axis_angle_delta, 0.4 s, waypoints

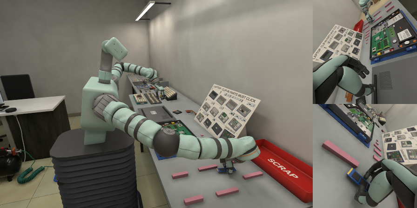R 563 -417 7, 0 0 -100, 26 97 0, 9, tips 15 23 91, 15 54 92, 5 37 55. L 448 252 162, 0 1 -100, -57 82 1, 26, tips 13 -20 104, 18 -59 105, 4 -59 105. Base. Camera 127 -943 534, 22 92 -32, 97 -25 -3

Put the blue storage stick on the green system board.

right position: -1.6 4.4 5.3; rotation: -0.02 0.00 -1.00 9.6; gripper: 0.0; thumb: 0.0 0.2 -0.2; index: 0.0 -0.3 -0.2; middle: 0.0 0.0 -0.1
left position: 0.0 0.0 0.0; gripper: 2.6; thumb: 0.0 0.0 0.0; index: 0.0 0.0 0.0; middle: -0.1 0.0 0.0
base: 0.0 0.0 0.0
